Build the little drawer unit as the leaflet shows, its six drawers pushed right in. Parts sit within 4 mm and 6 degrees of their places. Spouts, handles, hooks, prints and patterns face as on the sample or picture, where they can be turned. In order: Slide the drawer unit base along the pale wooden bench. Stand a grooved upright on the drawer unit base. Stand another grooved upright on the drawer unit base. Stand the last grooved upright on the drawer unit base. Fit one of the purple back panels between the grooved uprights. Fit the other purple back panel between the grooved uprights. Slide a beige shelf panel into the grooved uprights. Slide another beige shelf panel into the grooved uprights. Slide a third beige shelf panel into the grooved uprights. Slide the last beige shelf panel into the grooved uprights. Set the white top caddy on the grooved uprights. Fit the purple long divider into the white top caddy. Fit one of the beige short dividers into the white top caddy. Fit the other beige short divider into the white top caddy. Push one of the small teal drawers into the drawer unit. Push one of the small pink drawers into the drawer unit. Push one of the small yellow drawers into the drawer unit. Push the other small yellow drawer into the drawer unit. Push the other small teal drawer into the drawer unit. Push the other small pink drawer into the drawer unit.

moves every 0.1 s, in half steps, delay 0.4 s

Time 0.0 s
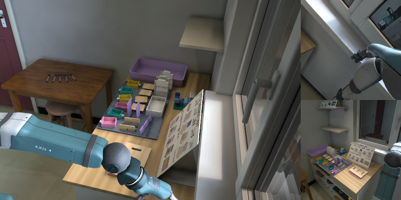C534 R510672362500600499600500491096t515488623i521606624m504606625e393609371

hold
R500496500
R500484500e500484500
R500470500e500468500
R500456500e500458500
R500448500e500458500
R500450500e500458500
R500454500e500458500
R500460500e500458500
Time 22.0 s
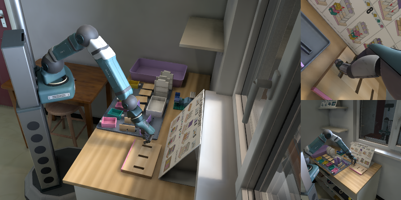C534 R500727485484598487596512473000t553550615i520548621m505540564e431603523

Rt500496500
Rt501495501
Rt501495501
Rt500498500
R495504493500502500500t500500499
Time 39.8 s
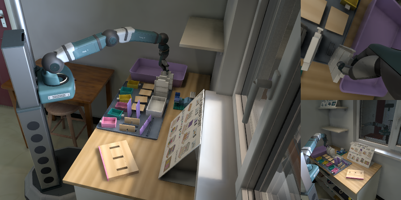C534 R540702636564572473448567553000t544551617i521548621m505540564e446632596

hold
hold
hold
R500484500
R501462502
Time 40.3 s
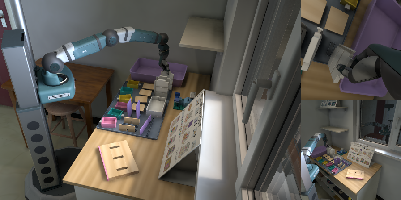C534 R540702636564572473448567553000t542546618i520548622m505540564e446632596

R503428503
R503400501500502500500
R493380488501506502500
R481372471501508502500
R472376453501512502500
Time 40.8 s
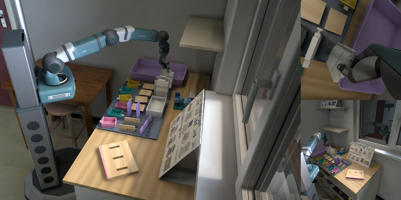C534 R540697636564572473448567553000t541546618i520549623m505540564e445631596

R464392439502516504500
R454436421502522504500
R445476404502528506500
R438494392502532506500
R436498386502534506500
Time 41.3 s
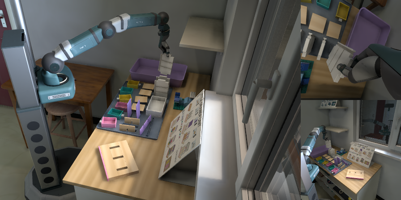C534 R536665629562572469451566557000t541546618i520549623m505540564e442619593

R435504380502536506500
R437508379502538506500
R441510377503542507500
R442512377503544507500
R444512376502544506500
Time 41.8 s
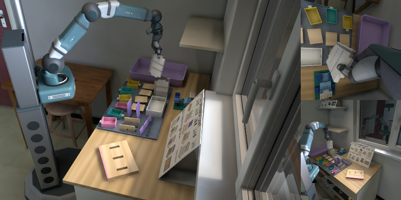C534 R520660602549575456467563570000t541547618i520549623m505540564e426592578

R444512376502546506500
R446510375502548506500
R452512373502550506500
R455514369502552506500
R455514369502554506500
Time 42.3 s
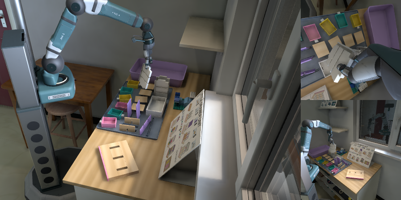C534 R504663569526578443494560580000t541546618i520549623m505540564e412580564

R456514367504554505500
R456516367503556503500
R460524367503556503500
R462536366503554503500
R465544367503554503500
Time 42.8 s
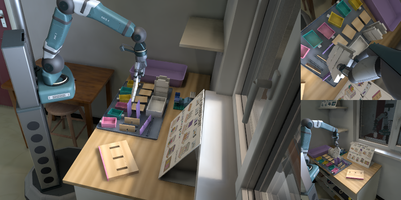C534 R489667535495580441530558576000t541546618i520549623m505540564e405577555

R467548369503552503500
R469548368503550503500
R468550366503550501500
R470552365503550501500
R472552364503550501500
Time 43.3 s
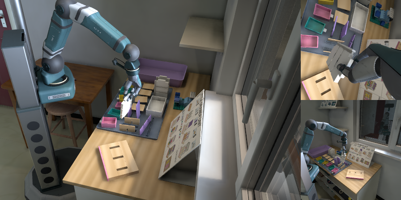C534 R477675501465582454562557554000t541546618i520549623m505540564e407579543

R475548372503546501500
R476544380503540501500
R481536406500530500500
R488528440500518500500
R494516470500510500500
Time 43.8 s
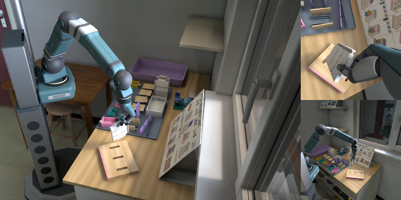C534 R469688468447582477579557523000t541546618i520549623m505540564e414589524

hold
hold
hold
hold
R494504502497500497500
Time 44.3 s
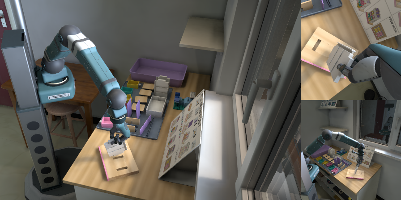C534 R464696450443582490582557506000t541546618i520549623m505540564e417599510

R487508505496504495500
R485512506496504495500
R491512504497502497500
R499510498
R503506492
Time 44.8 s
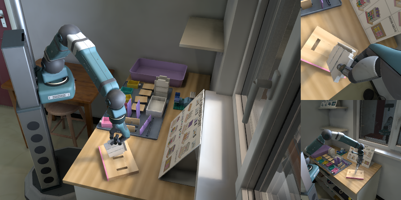C534 R464697451444582489582556505000t541546618i520549623m505540564e416599510

R503506492
R500506496
R500508500
R501508502499500498500
R505506511496502495500
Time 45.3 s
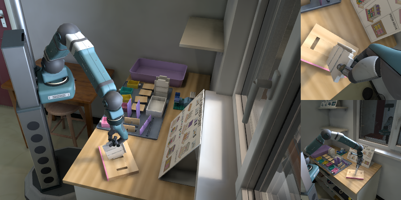C534 R463699450446583488584555503000t541546618i520549623m505540564e415598511

R508502520492502492500
R511498526491502489500
R510498528488502488500
R510498528490502487500
R510500530491502489500
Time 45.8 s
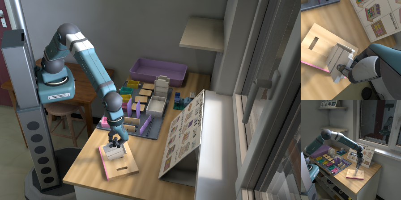C534 R463700451447584487585553501000t541545618i520549622m505540564e415598511

R511502528491502489500
R510502524494502490500
hold
R502502506
R502502504499500498500
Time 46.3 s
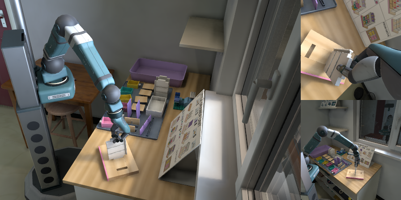C534 R466699458456587480590544495000t541545619i520549622m505540564e412591518

hold
hold
R503510501
R503518501
R503526503
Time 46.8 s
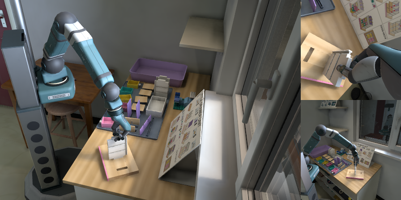C534 R467699460459588477591540493000t541545619i520549623m505540564e411589520

R502530504
R501530502
R498528501
R498522501
hold
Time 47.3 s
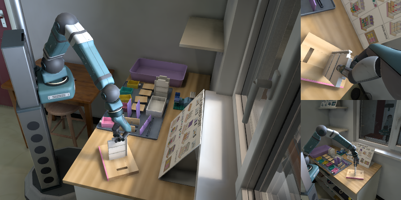C534 R468702460460589477591540493000t541544619i520548622m505540564e412590520

hold
R496518500
hold
R497512499
R500506500
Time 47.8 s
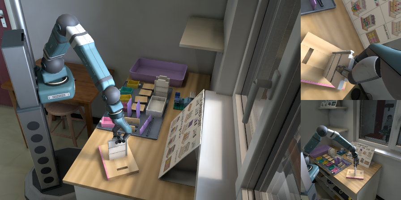C534 R468704460460589477592540493000t541543619i520548622m505540564e413591519

R500500500
R502496499500500500500
hold
hold
hold
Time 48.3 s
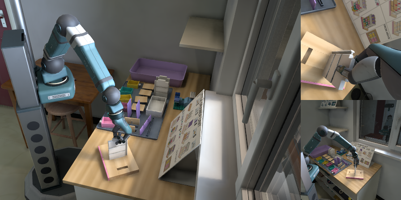C534 R468704460460589477591540493000t540543619i520549623m505540564e413591519

hold
hold
R503498503
hold
R503498503500498500500
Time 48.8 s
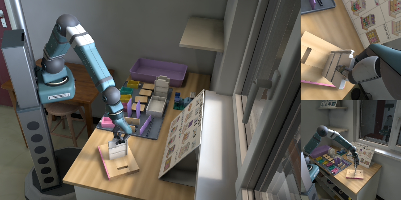C534 R468704460460589477592540493000t540544619i520551623m505540564e413591519

hold
hold
Rt509496498i501495497
Rt509493498i501494497
Rt508492498i500493496
Rt506494498i499493496
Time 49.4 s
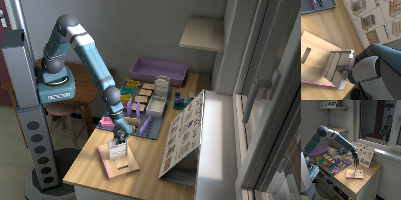C534 R468704460460589477592540494000t540544619i520551623m505540564e413591519

Rt505501498
Rt504505499i499500500
Rt503506499i500506503
Rt504504498i499510505
Rt505499499i500505502
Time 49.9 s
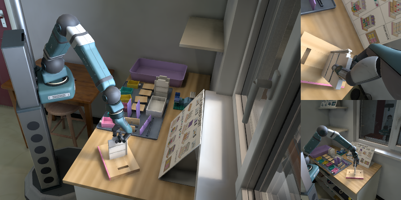C534 R469704460460589477592540494000t551536617i521543619m505540564e413591519

Rt503495501i501500500
Rt503494502
hold
Rt502497501i500499500
Rt502498500
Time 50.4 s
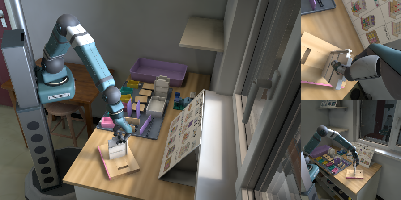C534 R469704460460589477592540494000t558540615i520550622m505540564e413591519

R497500499
Rt502499500
Rt502499500
Rt502500499
Rt502500499
Rt502500499
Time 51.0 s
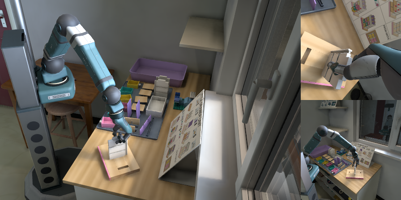C534 R468704460460589477592540494000t561534616i521547621m505540564e413591519

hold
R499500503
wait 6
R499500503
hold
hold
hold
R502488495i499500499
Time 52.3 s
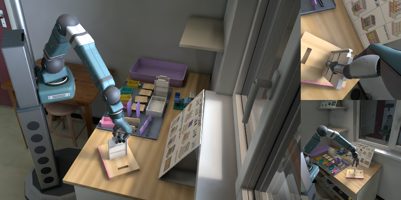C534 R468704460460589477592540494000t565533615i521547621m505540564e413591519

R504474490500502500500
R503456492
R503446501500498500500i500500501
R509456527499488503500
R521476556498474505500
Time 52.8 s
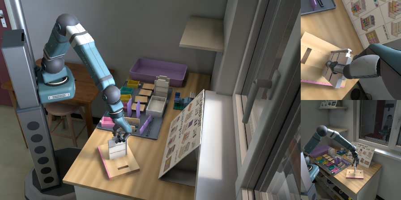C534 R468702460460589477592540494000t565533615i520547621m505540564e413590519

R533492590498458510500
R544500616498446512500
R547504630496438512500
R550504635496434512500
R550502637496434512500
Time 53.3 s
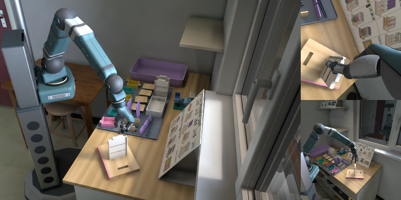C534 R472692467461587471591542505000t565533615i520547622m505540564e410586525

R548502638496434510500
R548502638496434510500
R548502638496434510500
R548504638496434510500
R548504638495434509500
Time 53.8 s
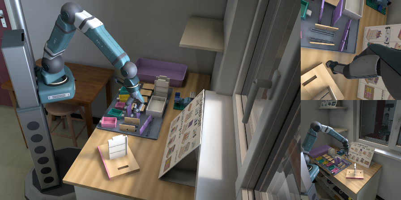C534 R485693500476582449568552551000t565533615i520547622m505540564e413583538

R547502634495434509500
R547502634495434509500
R546504632494436507500
R546504632496438506500
R548502632496440506500
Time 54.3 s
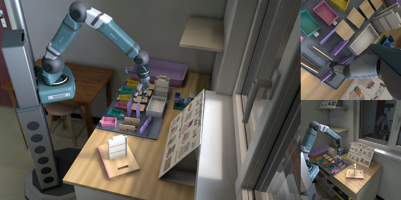C534 R498693535504579439522559578000t565533615i520547622m505540564e419584551

R547502630496440506500
R546502628496442506500
R548502627496444506500
R548502625496444506500
R547502623496446506500
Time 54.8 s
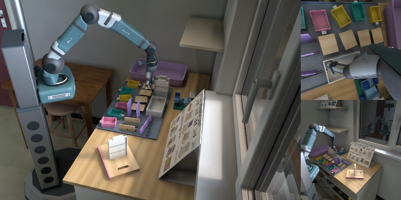C534 R510693566530578445477562575000t565533615i520547622m505540564e428591565

R544504616496450506500
R540508602498458505500
R531508576499470503500
R519504546500480500500
R508500520
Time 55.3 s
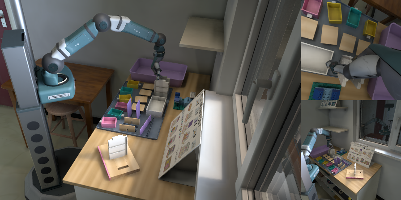C534 R525694604551579466437561547000t565533615i520547622m505540564e438605580

hold
hold
hold
hold
Rt497489502
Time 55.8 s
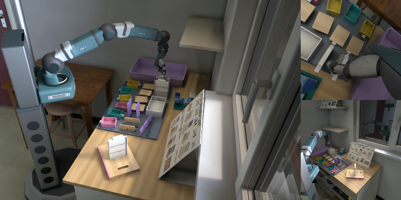C534 R530696619555580476427560532000t565533615i520547622m505540564e444621590

Rt495492502
Rt492512501
Rt493521499
Rt495521497
Rt497511498
hold
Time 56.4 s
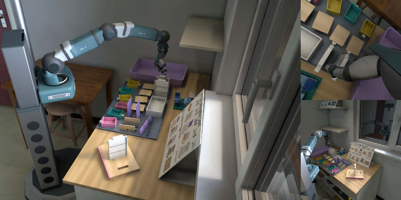C534 R531695619555580476427560533002t561526617i520547622m505540564e444621590

hold
hold
R503508501
R504516500
R503526501
R502530499
